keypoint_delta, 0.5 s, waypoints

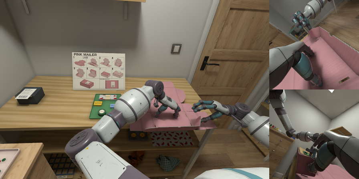R 414 552 572, -83 55 -2, -55 -83 5, 81, tips 22 7 153, 30 108 155, 6 109 155. L 245 627 634, -1 99 12, -100 0 -6, 108, tips 22 6 154, 30 -122 155, 6 -122 155. Base. Camera 649, 3 56 83, 100 -6 0

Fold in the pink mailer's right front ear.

R419513482501497480505504466t499501500i500500500m500500500 L509523499484489500474511497t500500500i503505501m500500500 B500500500
